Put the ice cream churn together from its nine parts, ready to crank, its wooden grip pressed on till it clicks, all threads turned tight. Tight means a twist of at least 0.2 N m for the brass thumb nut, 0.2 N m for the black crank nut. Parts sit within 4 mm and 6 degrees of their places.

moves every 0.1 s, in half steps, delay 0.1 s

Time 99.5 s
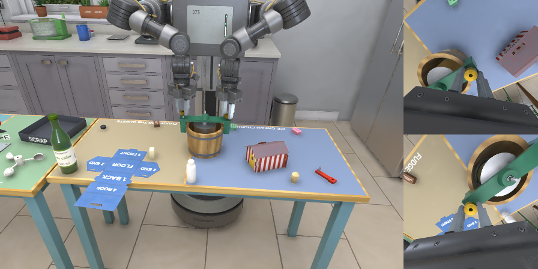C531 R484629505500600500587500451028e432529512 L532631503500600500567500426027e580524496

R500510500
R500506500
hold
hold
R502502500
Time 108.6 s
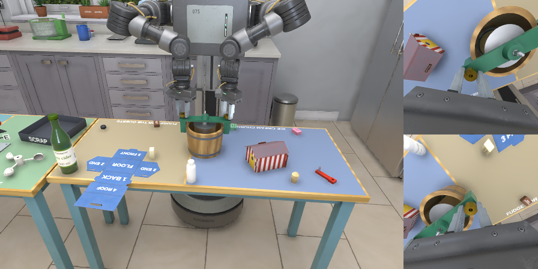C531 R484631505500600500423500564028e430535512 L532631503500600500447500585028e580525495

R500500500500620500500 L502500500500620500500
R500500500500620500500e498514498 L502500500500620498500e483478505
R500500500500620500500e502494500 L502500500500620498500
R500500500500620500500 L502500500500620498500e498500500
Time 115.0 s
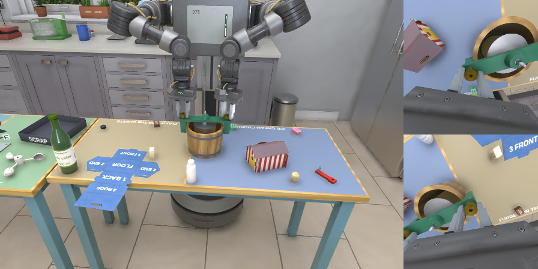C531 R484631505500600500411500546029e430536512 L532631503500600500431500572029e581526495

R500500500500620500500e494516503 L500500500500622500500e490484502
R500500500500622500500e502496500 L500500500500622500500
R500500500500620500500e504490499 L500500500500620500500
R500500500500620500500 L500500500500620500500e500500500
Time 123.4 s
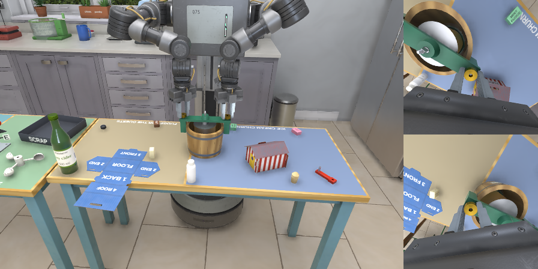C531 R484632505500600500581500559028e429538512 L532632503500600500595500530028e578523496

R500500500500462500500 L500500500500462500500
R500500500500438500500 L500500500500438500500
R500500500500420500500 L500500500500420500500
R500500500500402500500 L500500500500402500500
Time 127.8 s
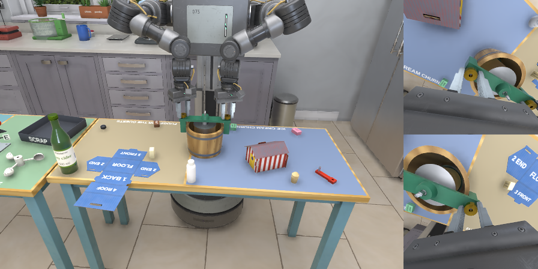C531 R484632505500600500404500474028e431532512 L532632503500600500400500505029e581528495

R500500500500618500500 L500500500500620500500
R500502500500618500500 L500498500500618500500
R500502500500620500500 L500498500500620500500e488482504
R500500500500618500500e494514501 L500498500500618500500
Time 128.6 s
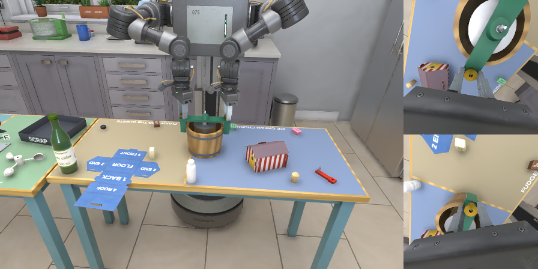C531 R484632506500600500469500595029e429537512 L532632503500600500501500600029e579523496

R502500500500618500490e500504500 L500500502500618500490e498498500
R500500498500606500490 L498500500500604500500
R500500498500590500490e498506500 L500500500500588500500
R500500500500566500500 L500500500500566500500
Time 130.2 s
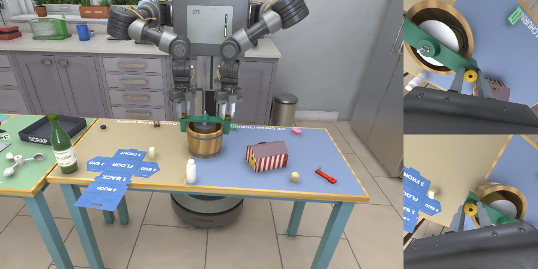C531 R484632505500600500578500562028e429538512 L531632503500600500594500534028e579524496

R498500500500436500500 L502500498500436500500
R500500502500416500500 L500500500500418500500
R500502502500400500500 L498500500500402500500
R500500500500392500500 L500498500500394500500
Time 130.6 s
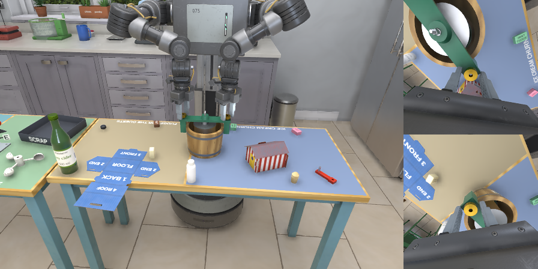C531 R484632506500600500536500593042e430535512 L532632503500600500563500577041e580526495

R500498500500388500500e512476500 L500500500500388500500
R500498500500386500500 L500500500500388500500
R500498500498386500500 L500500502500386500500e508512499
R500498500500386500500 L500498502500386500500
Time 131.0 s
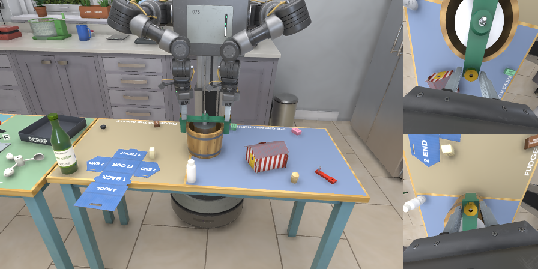C531 R484632505500600500451500587042e432531512 L532632503500600500481500598041e582529495

R500500502500386500500 L500500500500386500500
R500500500500384500500e516478501 L500500500500386500500
R500500500500386500500 L500500500500386500500
R502500500500386500500 L500500502500386500500e502510500
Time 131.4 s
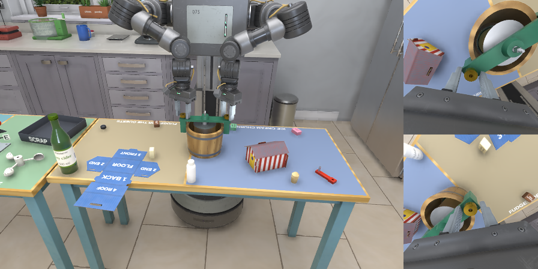C531 R484632505500600500407500536042e435527512 L532632503500600500423500564041e584533495

R502498502500386500500 L500500500500386500500
R498500500500388500500 L500500500500388500500
R498500500500388500500e512480502 L500500500500386500500
R500500500500386500500 L498500500500386500500
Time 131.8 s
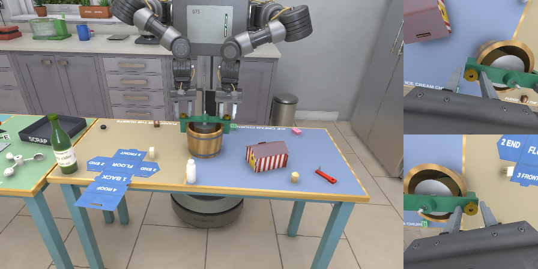C531 R484632505500600500409500460042e437523512 L532632503499600500400500491041e586535494

R502500500500384500500e506490501 L500500500500386498500
R500500500500386500500 L500500500500386498500
R498500500500388500500 L500500500500386500500e502500500
R500500500500388500500e498500500 L500500500500386500500e496484499
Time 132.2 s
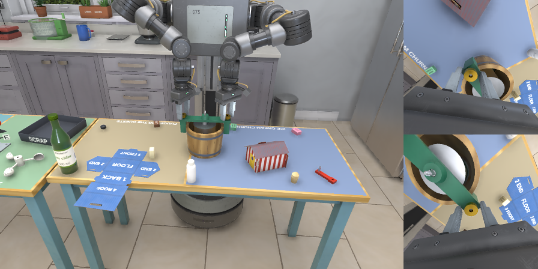C531 R484632505500600500465500406042e439521512 L532632503500600500437500422041e586538494

R502500500500386500500e492508499 L500498500500386500500
R500500500500386500500 L500500502500386500500
R498500500500384500500e498500500 L500500500500386500500
R500498502500386500500e494504499 L500500500500388500500e498496502
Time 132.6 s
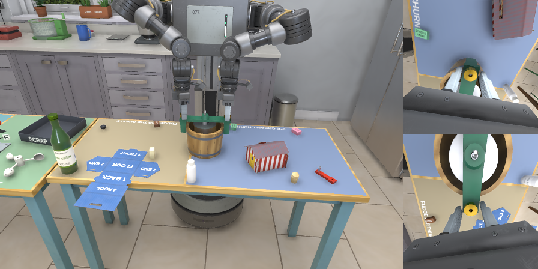C531 R484632505500600500550500414042e438521512 L532632503500600500520500402041e586538494

R500500502502394500500 L500500500500394500500e490484502
R500500500500406500485 L500498500500404500485
R500500500500426500500 L500500502500426500500
R500498500500448500500 L500498500500448500500
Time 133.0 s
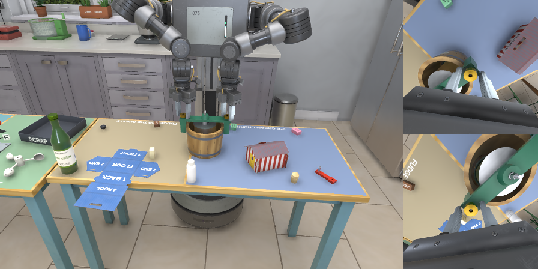C531 R484632505500600500590500457028e439521513 L531632503500600500572500430029e586537494

R500500500500488500500 L502500502500488500500
R500500500500526500500 L500500500500526500500
R500500500500562500500e497506496 L500500500500562500500e496488501
R500500500500584500500 L500500500500584500500
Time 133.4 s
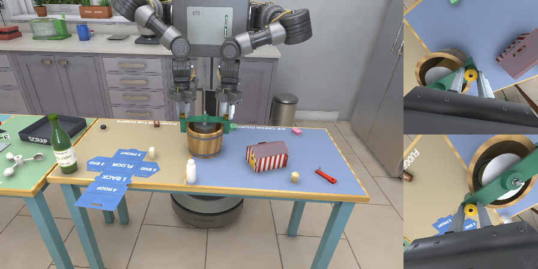C531 R484632505500600500578500438029e438521512 L532632503500600500554500416029e586536494

R500500500500602500500 L500500500500600500500
R500500500500612500500 L500502500500612500500
R502500500500618500500 L500500500500620500500e488484502
R502500500500618500500 L498500500500620500500
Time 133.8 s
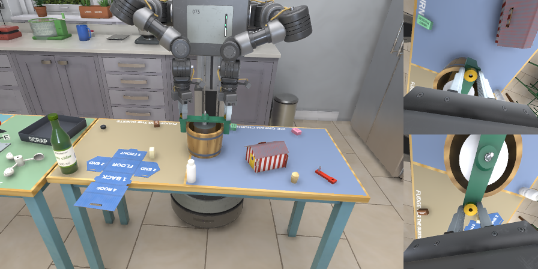C531 R484632506500600500523500403029e436525512 L532632502500600500491500400029e585534494

R502500500500620500500e490514500 L500500502500620500500
R502500498500618500500 L500500502500618500500
R500500498500620500500 L500500502500620500500e488480502
R500500500498620500500 L500500500500620500500
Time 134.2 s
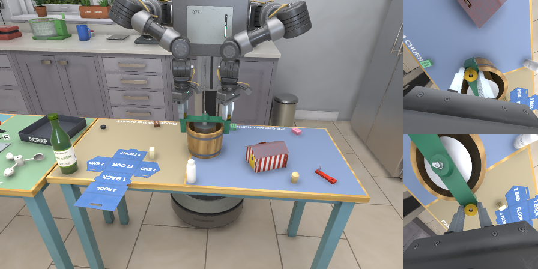C531 R484632505500600500445500416029e433528512 L532632503500600500421500438028e583531495

R500500500498620500500 L500500500500620500500
R498502500500620500500 L500500500500620500500
R500502500500620500500 L500500500500618500500e490482502
R500502500500618500500 L500500500500618500500
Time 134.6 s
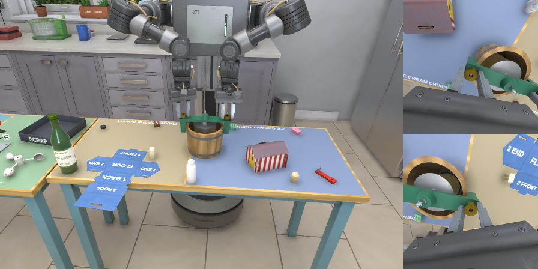C531 R484632506500600500401500483029e431533512 L532632503500600500401500515029e581528495

R500500500500618500500e496518501 L500500500500620500500
R500500500500618500500 L500500500500618500500
R500500500500620500500 L500500502500620500500e485478504
R502500500500620500500 L500498500500620500500e490486502
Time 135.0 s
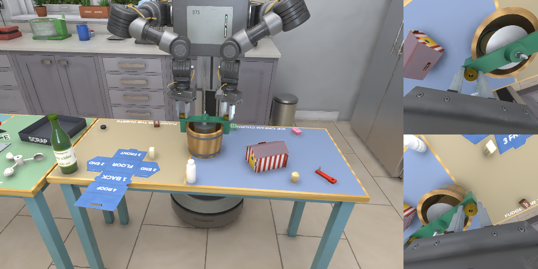C531 R484632505500600500420500560029e429537512 L532632503500600500443500582029e579524496

R502502500500620500500e504502497 L498498500500620500500e500500500
R502502500500620500500e504496499 L498500502500620500500
R502500500500620500500 L500500502500620500500
R502500500500618500490e498506500 L500500502500618500490
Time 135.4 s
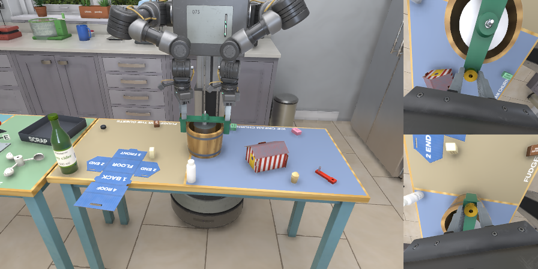C531 R484632506500600500490500599028e429538512 L532632503500600500522500598029e578523496

R502500500500604500490e504488499 L500500500500604500500e506510499
R500500500500590500471 L500500500500590498500
R502500498500568500500 L502500500500570500500
R502500498500550500500 L502500500500550500500
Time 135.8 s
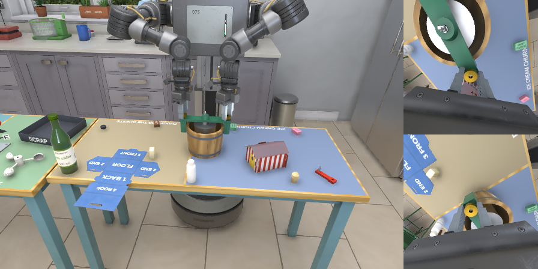C531 R484632506500600500549500587028e429538512 L532632503500600500575500567028e579524496

R500500498500540500500e500502500 L500500500500538500500
R498500498500538500500 L500500502500536500500
R497500496498538500500 L501500504502538500500
R497500496498536500500 L502500502502536500500
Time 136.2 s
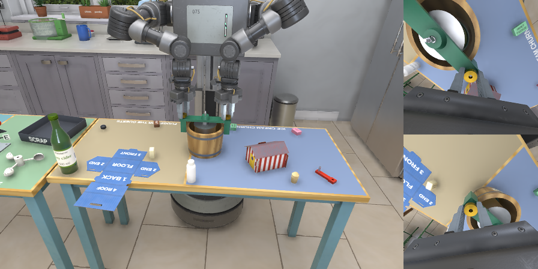C531 R484632506500600501569500573028e429539512 L531632503500600500588501547028e578523496

R497500496500530500500 L502500502500530498500
R497500496500524500500 L502500500500522498500
L500500502500514500500
hold
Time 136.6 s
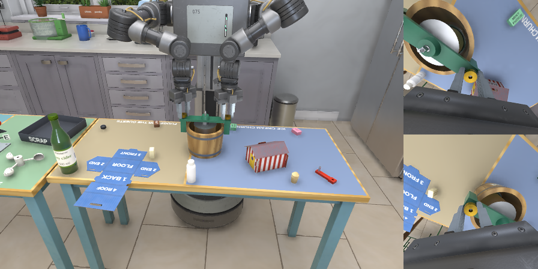C531 R484632506501600501579499561028e429540512 L532632503500600500595500532028e578522496

hold
R497500496498506502500 L500500500500506500500
R497500496498510500500 L500500500500510500500
R497500496500516500500 L500500500500514500500
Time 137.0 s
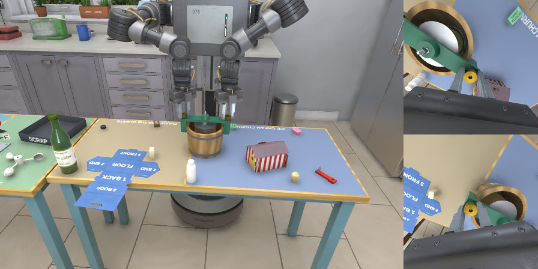C531 R484632506500600500582500557028e429540512 L532632503500600500596500528028e578522496

R497500496500518500500 L500500500500518500500
R497500496500520502500 L500500500500520500500
R498500498500520502500 L500500500500520500500
R498500498498516500500 L500500500500516500500
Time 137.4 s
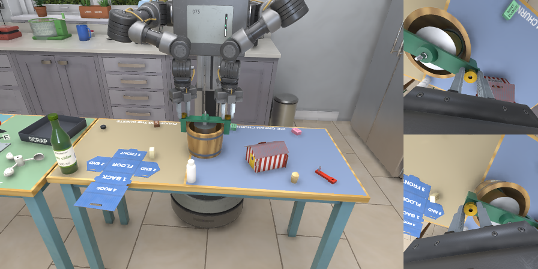C531 R484632506500600501588500548028e429540512 L532632503500600500598501517028e578522496

R496500499498514500500 L500500500500514500500
hold
hold
hold
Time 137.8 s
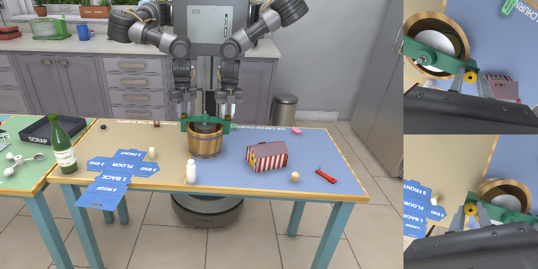C531 R484632506500600500590500543027e428541512 L532632502499600500599501512027e578522496

L500500502502506498500
L500500502502512498500
L500500502500516500500
L500500500500520500500
L500500500500522500500
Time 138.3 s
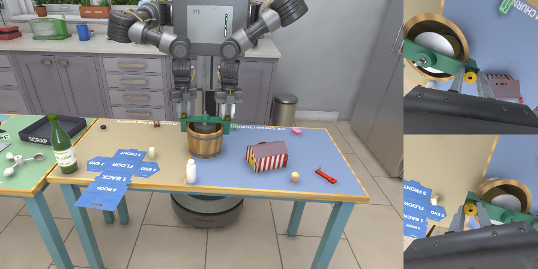C531 R484632506500600500590500543027e428541512 L532632503500600500600500506028e577522496

L500500500500522500500
L500500500500520500500
L500500500500516500500
R497500496
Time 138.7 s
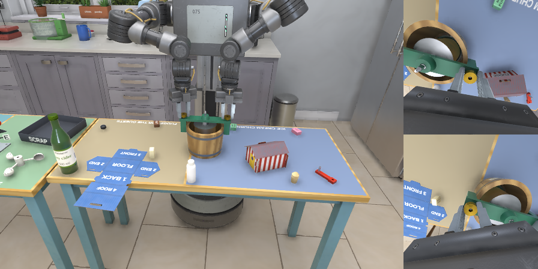C531 R484632506500600500591500542027e428541512 L532632503500600500600500493028e577521496

hold
hold
R497500496500484500514e500488498 L498500500500486500513
R497500496500466500500 L498500500500468500500
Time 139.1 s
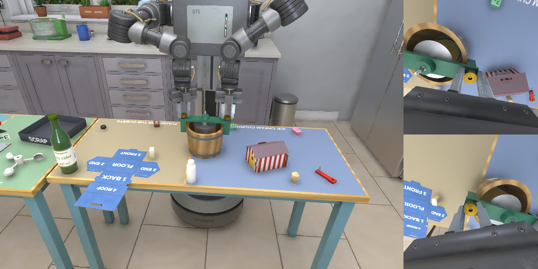C531 R484632506500600500589500545028e428540512 L532632503500600500600500494028e577521496

R498500500500442500500 L500500498500444500500
R500500502500426500500 L500500500500428500500
R500498500500412500500 L500498500500412500500
R500498500500404500500 L500498500500404500500e506508499
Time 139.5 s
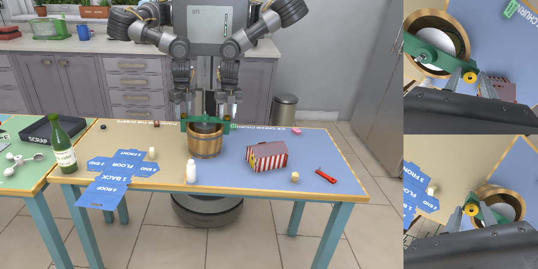C531 R484632506500600500565500576041e429538512 L532632503500600500595500532041e579524496

R500500500500400500500e508478499 L500500500500398500500
R500500502500398500500 L500500502500398500500
R500500500498396500500 L500500500500396500500
R500500500498398500500 L500500500500398500500
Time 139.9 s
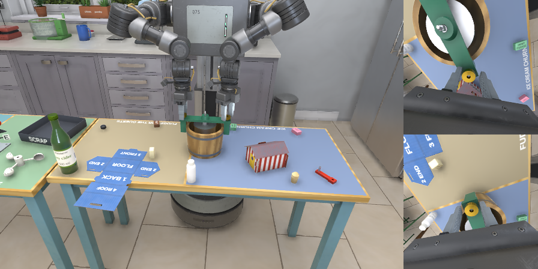C531 R484632505500600500502500600041e431534512 L532632503500600500552500585041e580526495

R500500500500404500500 L500500500500406500500
R500498500500416500460e512480500 L500500502500416500460
R500500500500432500460 L500500500500432500500
R500500502500450500462 L500500500500452500500
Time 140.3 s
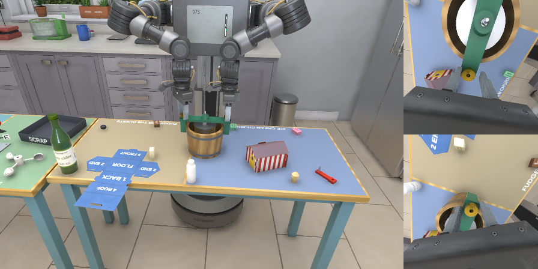C531 R484632505500600500438500579029e432531512 L532632502500600500486500599033e582529495

R500500502500474500500
L500500502500498500500
R498500502500496500500 L500500502500512500500
L500500502500518500500e496492501
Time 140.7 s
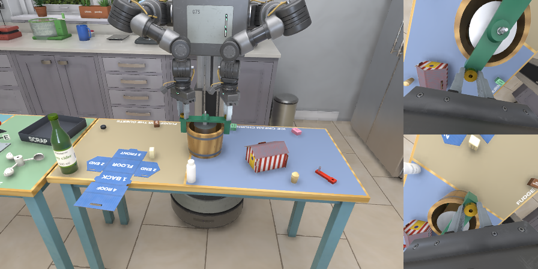C531 R484632505500600500430500571028e433531512 L532632502500600500478500598027e582529495

L500500502500520500500
L500500502500522500500
L500500502500518500500
L500500502500514500500
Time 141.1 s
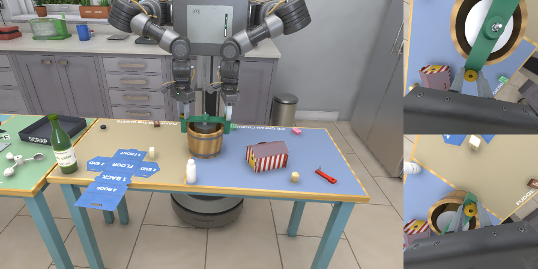C531 R484632505500600500429500571028e432531512 L532632502500600500490500600027e582528495

L500500502500510500500
hold
hold
R498500502500500500513 L498500502500502500514
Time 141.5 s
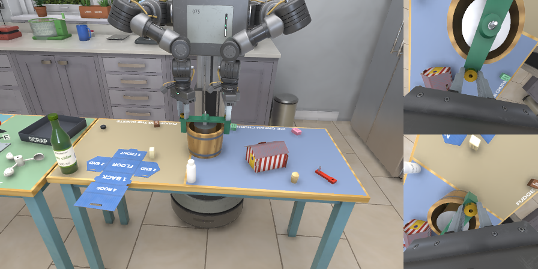C531 R484632505500600500429500571028e432531512 L532632502500600500494500600027e581528495

hold
hold
hold
hold
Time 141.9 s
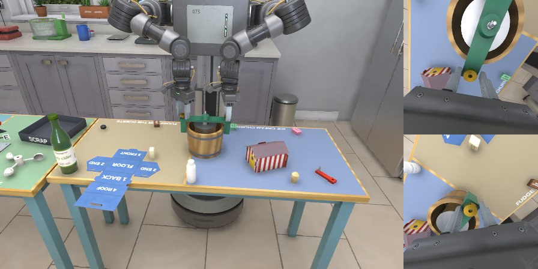C531 R484632506500600500429500571041e432531512 L532632503500600500495500600041e581528495

hold
R502492500 L502490498
R500482498 L504480497
R493464493496496501500 L511466494496494501500
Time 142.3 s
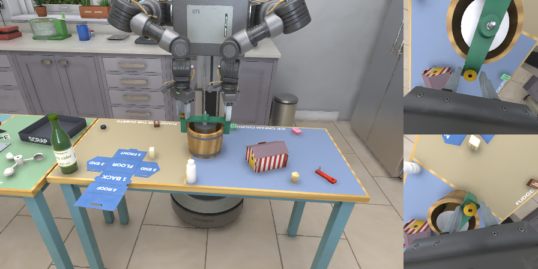C531 R484631505500600500429500571041e432529512 L532630502500600500495500600041e582527495

R482452487490490504500 L526460488494486503500
R467446473481480505500 L549466474489474506500
R453446459473470506500 L571478461485462508500
R436448443465462510500 L589492450481452509500e598494519
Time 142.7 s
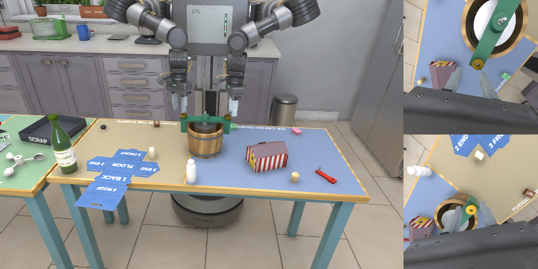C531 R476619499498599485419507558041e427520514 L543624496496600491475508596041e594522497

R425450433457456511500 L601500444480446511500e612502527
R420454430453454511500 L604508441478444512500e610512531
R420456429453452511500 L604512443478444512500
R420458429453452511500e393500551 L602514443477444510500
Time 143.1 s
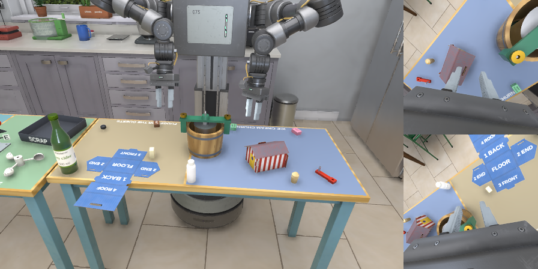C531 R461610485501589455404514525041e412515521 L563625485495597475439517578041e616524503

R420460428453452511500 L606518443477444510500e600550543
R420466430453452509500 L604522443475444510500
R422470431455454509500 L605526445475444510500
R423474433455456511500 L603530445476444512500
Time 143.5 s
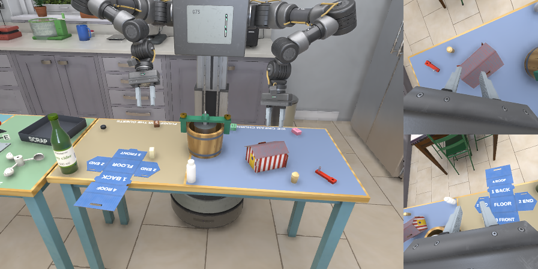C531 R445603470514572431401509490041e386522537 L585630473502591459413522545041e634533512

R430476440459458510500 L601532448478446512500
R446482454467468507500 L603538447478446512500e546536535
R467488471478478503500 L601544448478444512500
R487494484488490502500 L599552450476444512500
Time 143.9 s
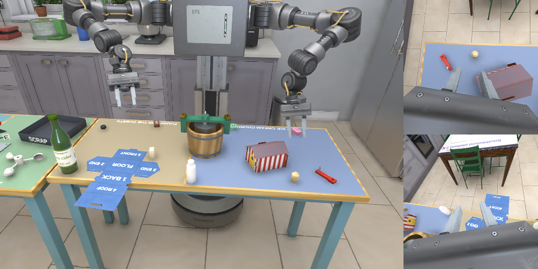C531 R436601463524559423404501471041e372533551 L602637464511585449402519511041e643541519

L598556452476444512500
R502500498 L592562455477444510500
L585566458478446512500
L575568464478448512500
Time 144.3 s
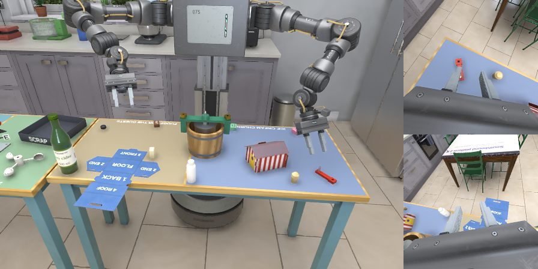C531 R435600462525557422405499469041e371534552 L622649455526578443405510470041e645552521

L566564467479454509500e476550488
L547550474485466506500e474542486
L528532484490478504500e482528491
L509516494496490503500
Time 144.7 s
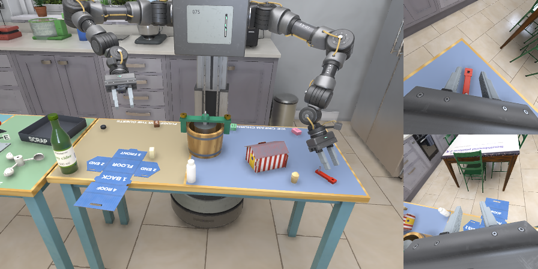C531 R435601462525557422405500469041e371534552 L633659450537573443416501446041e641560520

hold
hold
hold
L500500498
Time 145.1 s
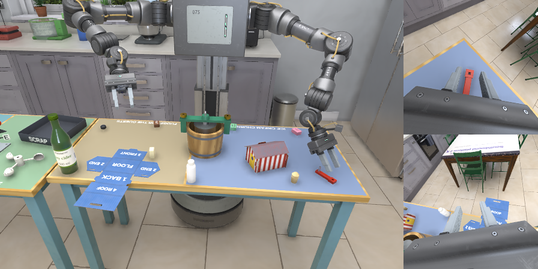C531 R435600462525557422405500469041e371534552 L633660450538573443417500445041e641561520

L500500498
hold
hold
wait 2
L502508498
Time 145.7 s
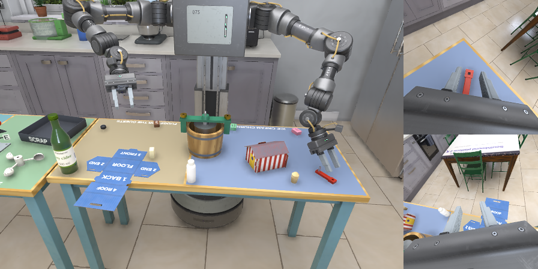C531 R435600462525557422405500469041e371534552 L633660450538573443416500445041e640561520

L503518493
L506532489
L506540485
L508542487
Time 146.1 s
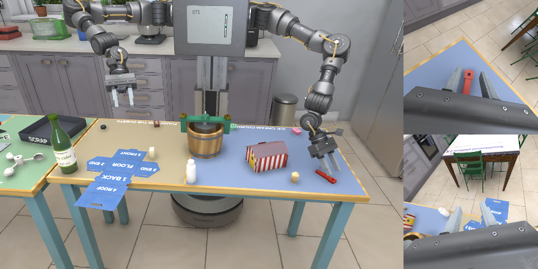C531 R435600462525557422405500469041e371534552 L634667447538573443416500445041e638565518

L506536489498498500500
L507526493
L503516495
hold
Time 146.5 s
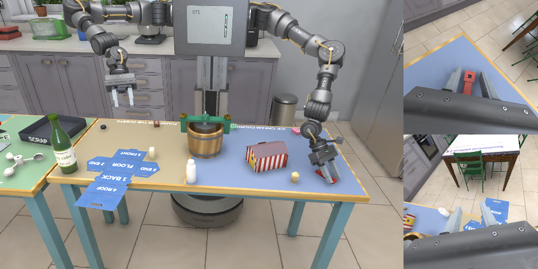C531 R435600462525557422405500469041e371534552 L635671446538573443417500444041e634569517

hold
hold
L500500500500500500460
L500500500500500500460
L500500500500500500460
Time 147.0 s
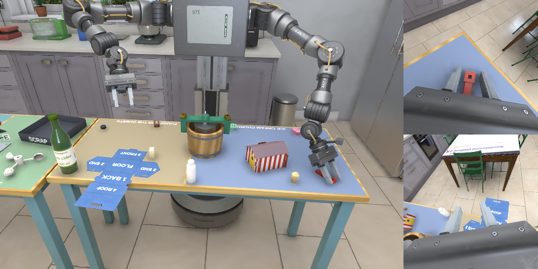C531 R435600462525557422405500469041e371534552 L635672446538573443417500444029e634569517

L500500500500500500471
hold
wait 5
L496486503500504500500
L488470504500510500500
